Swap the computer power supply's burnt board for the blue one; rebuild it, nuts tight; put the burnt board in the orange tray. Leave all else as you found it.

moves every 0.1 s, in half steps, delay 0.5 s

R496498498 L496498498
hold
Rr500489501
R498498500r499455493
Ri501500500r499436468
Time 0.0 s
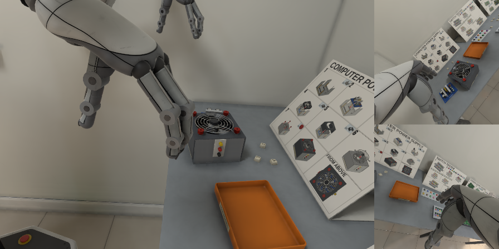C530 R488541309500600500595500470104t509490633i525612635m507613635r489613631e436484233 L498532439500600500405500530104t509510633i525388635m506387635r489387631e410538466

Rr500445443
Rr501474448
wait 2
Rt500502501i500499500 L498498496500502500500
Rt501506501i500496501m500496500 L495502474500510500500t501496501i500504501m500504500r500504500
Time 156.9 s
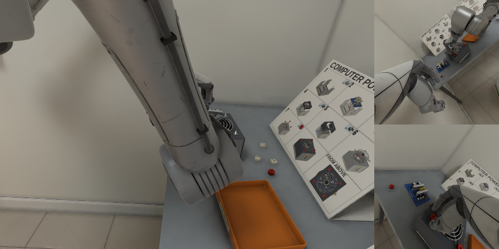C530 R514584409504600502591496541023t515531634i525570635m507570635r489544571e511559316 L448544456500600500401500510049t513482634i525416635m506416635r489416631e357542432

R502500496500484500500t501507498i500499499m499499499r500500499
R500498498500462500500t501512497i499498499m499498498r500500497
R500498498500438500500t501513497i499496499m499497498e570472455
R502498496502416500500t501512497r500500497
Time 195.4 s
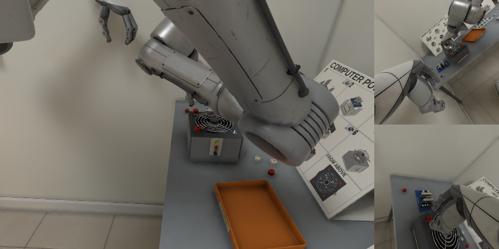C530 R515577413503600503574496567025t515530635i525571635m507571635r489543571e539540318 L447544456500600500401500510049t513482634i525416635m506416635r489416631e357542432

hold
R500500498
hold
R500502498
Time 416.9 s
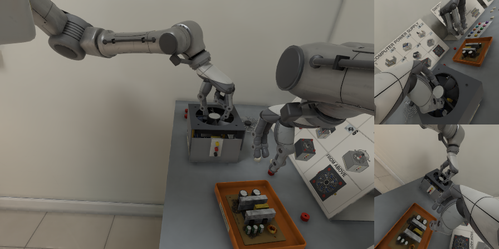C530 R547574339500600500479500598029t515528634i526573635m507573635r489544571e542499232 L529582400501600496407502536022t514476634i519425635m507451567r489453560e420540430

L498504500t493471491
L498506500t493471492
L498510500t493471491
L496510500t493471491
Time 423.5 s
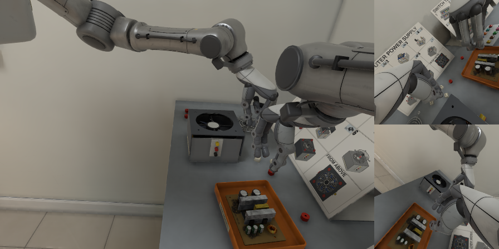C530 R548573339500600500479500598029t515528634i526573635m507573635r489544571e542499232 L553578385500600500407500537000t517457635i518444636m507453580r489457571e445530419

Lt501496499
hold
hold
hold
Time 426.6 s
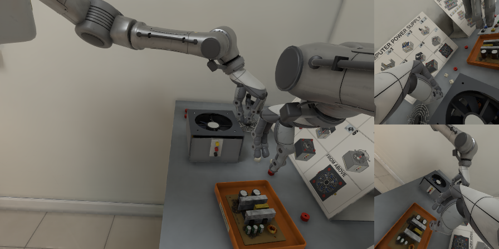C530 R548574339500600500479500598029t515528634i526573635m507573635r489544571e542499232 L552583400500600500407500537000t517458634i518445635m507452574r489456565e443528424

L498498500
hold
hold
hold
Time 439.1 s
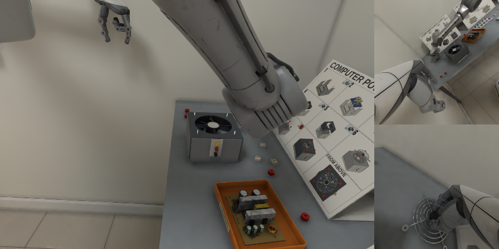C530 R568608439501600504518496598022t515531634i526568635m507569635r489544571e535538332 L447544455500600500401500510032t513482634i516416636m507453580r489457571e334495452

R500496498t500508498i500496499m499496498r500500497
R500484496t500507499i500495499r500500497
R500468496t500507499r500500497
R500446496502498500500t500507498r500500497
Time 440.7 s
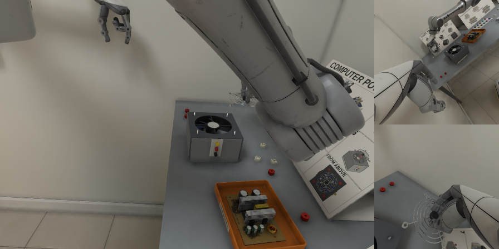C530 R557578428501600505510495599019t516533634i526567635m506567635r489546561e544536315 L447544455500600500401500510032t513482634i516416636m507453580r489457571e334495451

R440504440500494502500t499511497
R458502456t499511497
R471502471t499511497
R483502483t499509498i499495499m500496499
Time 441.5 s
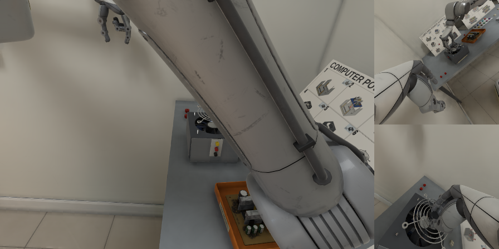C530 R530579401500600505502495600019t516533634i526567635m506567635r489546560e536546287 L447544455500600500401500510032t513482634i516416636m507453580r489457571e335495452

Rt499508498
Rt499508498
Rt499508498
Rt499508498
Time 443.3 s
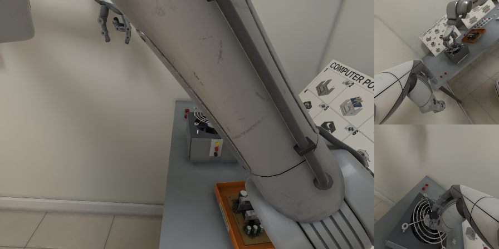C530 R528579399500600504501496600019t515532634i526567635m507567635r489546561e535546286 L447544455500600500401500510032t513482634i516416636m507453580r489457571e335495452

R500512498t498508498
R498510498t498508498
R500510498t498508498
Rt498507498
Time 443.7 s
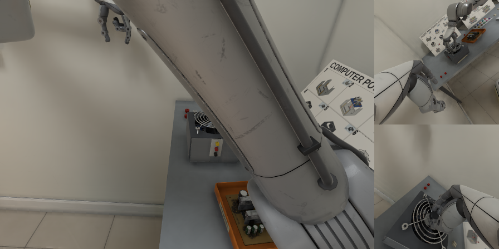C530 R528583400502600506496495600019t515532634i526567635m507567635r489546561e536546285 L447544455500600500401500510032t513482634i516416636m507453580r489457571e335495452

Rt498507498
Rt498508498
Rt498508498
R498500496t498508498
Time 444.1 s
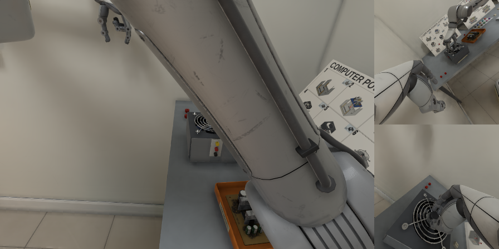C530 R528585400502600506495494600019t515532634i526567635m507567635r489546561e535546285 L447544455500600500401500510032t513482634i516416636m507453580r489457571e335495452

Rt498508498
Rt499506499i500497499m500498499
R500500498t500502500i500499500m500499500
Rt500499500i500501500m500501500
hold
Rt500499500i500501500m500501500
Rt500499500i500501500m500501500
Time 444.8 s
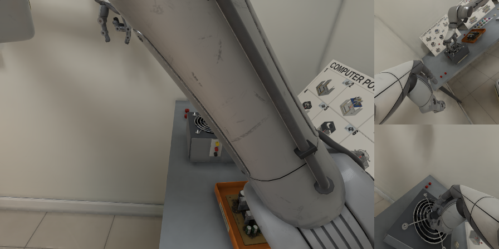C530 R528586399502600506495494600021t515531634i526568635m507568635r489546561e535546284 L447544455500600500401500510032t513482634i516416636m507453580r489457571e335495452

Rt500497500i500503500m500503500
Rt499493500i500507500m500509500r500499503
Rm500507500r500499505
Rt499492499i500505500m500507500r500499506
Rt498490500i500505501m499506501r500499506
Rt498489501i500505501m499507502r500499505
Rt498488502i500506501m499508502r500499504
Rt498487502i501507501m500509502r500499502
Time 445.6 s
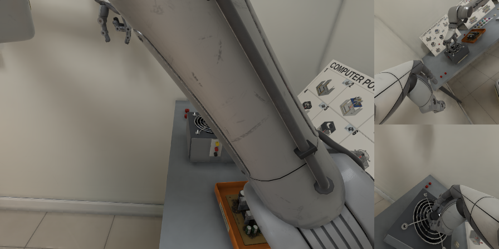C530 R528586399502600506495494600026t515530634i526571635m507571635r489546562e535546285 L447544455500600500401500510032t513482634i516416636m507453580r489457571e335495452

Rt498486502i501508501m500510502
Rt497485502m500511503
Rt497484502i501509502m500512503
R500496498t497483502i501510502m500513503
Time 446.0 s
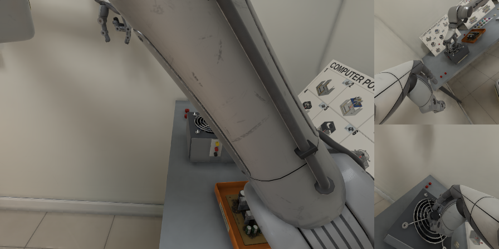C530 R528586399502600506495494600026t515530632i525572635m507571634r489544570e535546285 L447544455500600500401500510032t513482634i516416636m507453580r489457571e335495452

R500494498t497482502
R500490500t497480502i501510501m500514503
R500484500t496479502i501511501m500515503
R500476498t496478502
R500472498t496477502i502510502m500517504
R500470498t496476501
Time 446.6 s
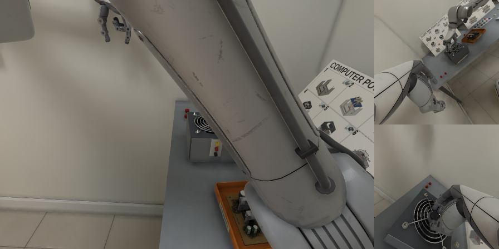C530 R528586399502600506495494600026t515530633i525573635m507572634r489544571e535546284 L447544455500600500401500510032t513482634i516416636m507453580r489457571e335495452

R502472498t496475501m500519504
R504480498t496474501
R504488498t495472500m500520503
Rt495471500i501506500
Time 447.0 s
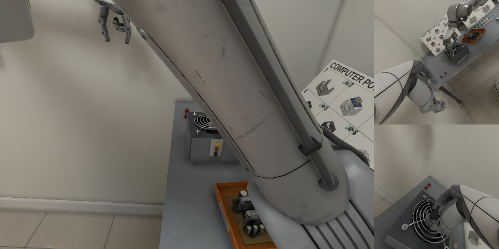C530 R528583399502600506495494600028t515530633i525576635m507572634r489544571e536545285 L447544455500600500401500510032t513482634i516416636m507453580r489457571e335495452

R500498496i499497499m500522504
Rt496473500i499493499m500523505
Rt498490501i499496499m500511503
Rt499500500i499497499m500505502
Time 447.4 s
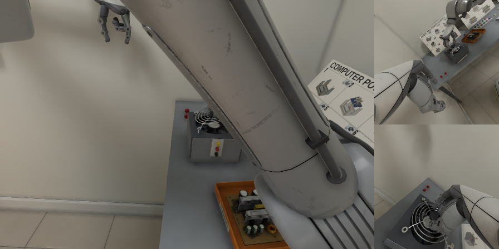C530 R528578400502600506495494600029t515530634i526578636m507572634r489544571e538544286 L447544455500600500401500510032t513482634i516416636m507453580r489457571e335495452

Rt500506499i499496499m500502501r500500497
Rt500510498i499495499m500500501
R500504498500502500500t500508499m500499500r500500497
R500508498500504500500t499494501i501501501m500504501r500500503
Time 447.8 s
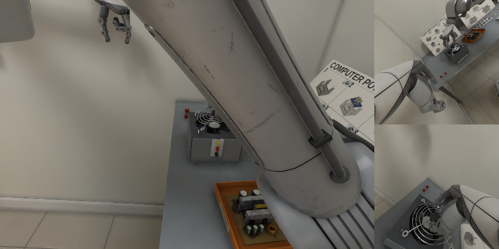C530 R529577399502600506495494600033t515526634i526580636m506570633r489544571e538544286 L447544455500600500401500510032t513482634i516416636m507453580r489457571e335495452

R498512498500504500500i501502501r500500503
R498512500500504500500
R500508500
hold
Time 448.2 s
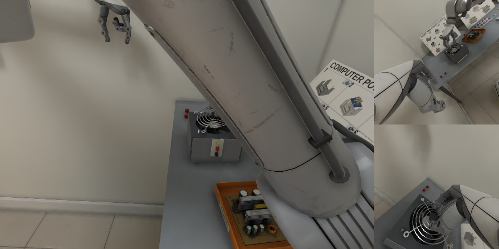C530 R529577400502600506495494600026t515531633i525575635m506572634r489544569e538544286 L447544455500600500401500510032t513482634i516416636m507453580r489457571e335495452

hold
R504500496506492502500t500502500i500498500m500499500
R508500496512482504500t501505500i500496500m500495500
R512502496512480504500t500504500i500498500m500498500
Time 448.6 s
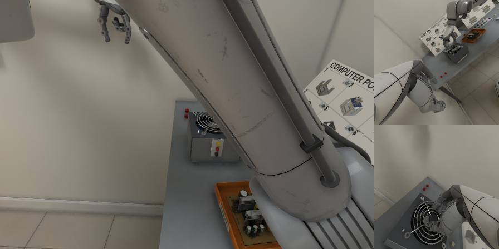C530 R528580400502600505498495600033t515526634i526575635m506576635r489544571e536545286 L447544455500600500401500510032t513482634i516416636m507453580r489457571e335495452

R510506496510484504500t500500501i500499500
R506510498506490504500t500499500m501500500
R500512500t500504499i499497499m500497499
R498512500t500502500i500498500m500499500
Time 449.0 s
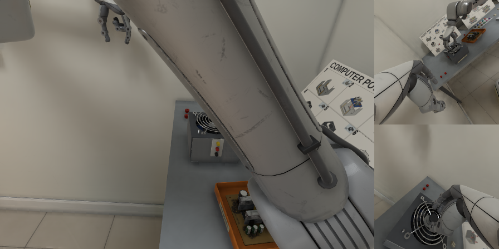C530 R529580400502600507496493600034t514526634i526575635m506576635r489544571e536545285 L447544455500600500401500510032t513482634i516416636m507453580r489457571e335495452

R498512498t500502500i500499500
Rt500505499i500498500m500498500r500500499
R500502498t500499500i500501500m500499500r500500501
Rt500499500i500501500
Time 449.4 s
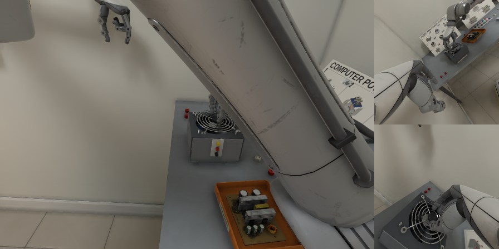C530 R530582400497599513485486598029t515528635i526573635m507573635r489544571e540541282 L447544455500600500401500510032t513482634i516416636m507453580r489457571e335495452

Ri500501500r500500501
Rt500498500
Rt500499500i500499500m500499500
Rt501503500i500496500m500496500
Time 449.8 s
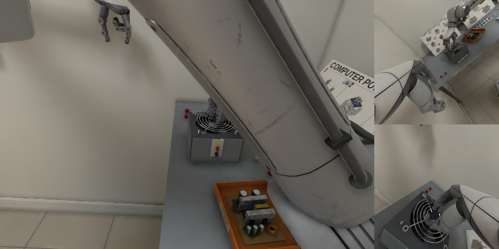C530 R530584400497599514485486598024t515531634i526571635m507572635r489544571e539542282 L447544455500600500401500510032t513482634i516416636m507453580r489457571e335495452

hold
Rt500501500i500495500m500495500
Rt500498500i500495500m500500499
Rt500503499i500499499m500498499r500500499
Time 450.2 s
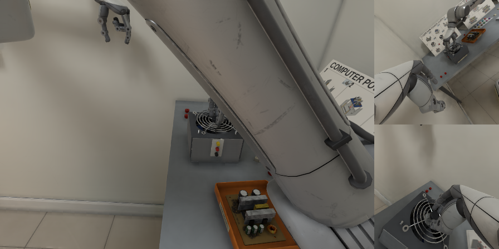C530 R530584400497599514485486598025t515531634i526571635m507571635r489544572e539542282 L447544455500600500401500510032t513482634i516416636m507453580r489457571e335495452

Rt501510498i499499499m500497499r500500497
Rt501514497i499498499m500495499
Rt501512497m500495498r500500497
Rt501510497i499495498m500493497r500500497
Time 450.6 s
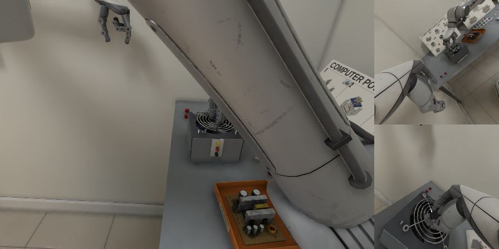C530 R530584400497599514485486598021t515531634i526568636m507568636r489544572e539542282 L447544455500600500401500510032t513482634i516416636m507453580r489457571e335495452

R500496498t501510497i499494498r500500497
R500488498t501510497r500500497
R500480498t501511497i500495499r500500497
R498478498496506498500t501511498r500501497
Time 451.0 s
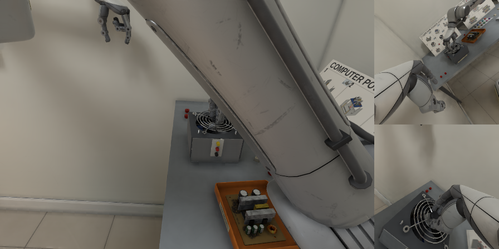C530 R530585400497599514485486598019t516533634i525568635m507569636r489544569e539542282 L447544455500600500401500510032t513482634i516416636m507453580r489457571e335495452

R494482496492514498500t501511498r500501497
R492486496488520498500t501511498i499496499r500501497
R492492496488520498500t501511497r500501498
R496496498492516498500
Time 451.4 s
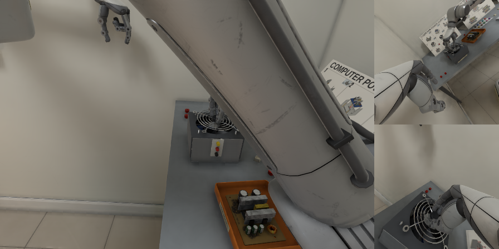C530 R530583400497599514485486598019t516533634i526567635m507568635r489544565e540541282 L447544455500600500401500510032t513482634i516416636m507453580r489457571e335495452

R496498498496508500500t501511497r500502499
hold
hold
hold
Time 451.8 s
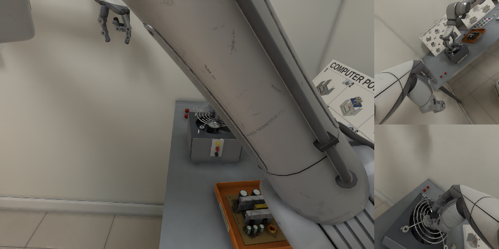C530 R529580400499600508495492600019t516533634i526567635m507568635r489545562e538543284 L447544455500600500401500510032t513482634i516416636m507453580r489457571e335495452

hold
R500498498
hold
hold
hold
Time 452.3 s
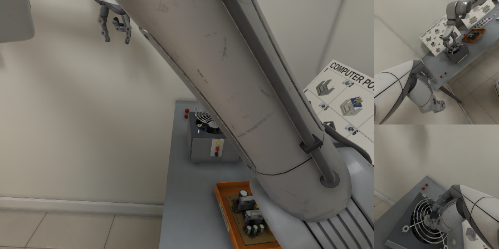C530 R529580399500600505500495600019t516533634i526567635m507568635r489547560e536545286 L447544455500600500401500510032t513482634i516416636m507453580r489457571e335495452

hold
hold
R500508496500502500500
R500518496502504500500
R498522496
R498518498
R500514498
R500512498500502498500
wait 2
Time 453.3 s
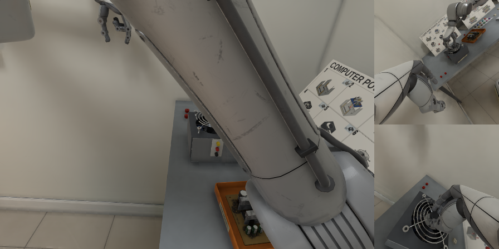C530 R529582399500600505502495600019t516533634i526567635m507568635r489547560e535546285 L447544455500600500401500510032t513482634i516416636m507453580r489457571e335495452

R500500498
hold
hold
Rt501505499i500498500m499496499
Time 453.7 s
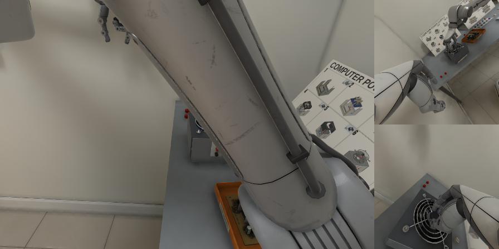C530 R529586399501600505503495600019t516533634i526567635m507568635r489547560e533547284 L447544455500600500401500510032t513482634i516416636m507453580r489457571e335495452

Rt500499500i500499500m500499500
Ri500501500m500501500
hold
Rt500499500i500502500m500502500
Ri500502500
Rm500502500
Rm500501500
Rt500498500
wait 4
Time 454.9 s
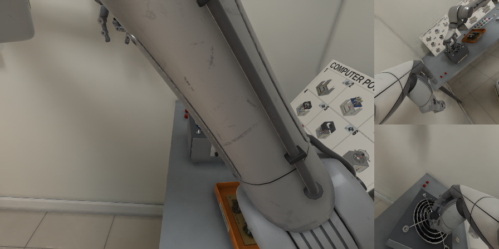C530 R529586399501600505503495600023t515531634i526570635m507571635r489547560e533548285 L447544455500600500401500510032t513482634i516416636m507453580r489457571e335495452

R500496498
R500492498
R500486498t500499500
R500480496t500501500r500499502
R500474496i500501500r500498505
R500470498r500499506
R500472498r500499506
R498478498r500499505
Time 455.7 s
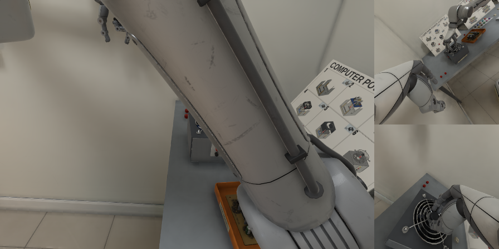C530 R529585399501600505503495600025t515529634i526570635m507571635r489547560e533547285 L447544455500600500401500510032t513482634i516416636m507453580r489457571e335495452

R498486498r500498504
R500492498r500499503
hold
hold
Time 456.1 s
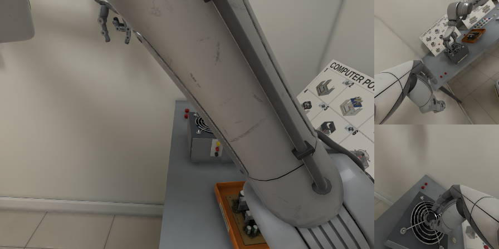C530 R529580399501600505503495600025t515530634i526571635m507571635r489545565e535546285 L447544455500600500401500510032t513482634i516416636m507453580r489457571e335495452

hold
R517500487500494500500t500498500i500502500m500502500
R537500471500490500500
R564500455500486502500
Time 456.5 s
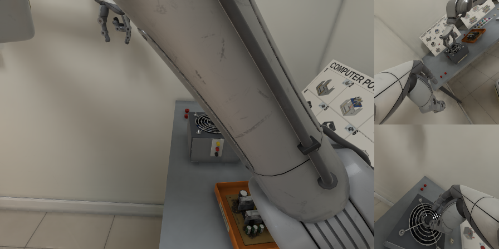C530 R529577399501600505503495600025t515530634i526571635m507571635r489543570e536545286 L447544455500600500401500510032t513482634i516416636m507453580r489457571e335495452

R578502441500482502500
R589504434500478500500
R593504432500476500500
R593502434500476502500
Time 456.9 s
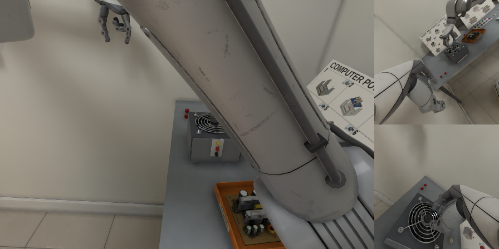C530 R531578398501600505500495600026t515530634i526572635m507572635r489544571e537544285 L447544455500600500401500510032t513482634i516416636m507453580r489457571e335495452

R591506436500478502500
R580528443500476500500e525450485
R564554453500474500500e512482504
R537570471498476500500e501510522
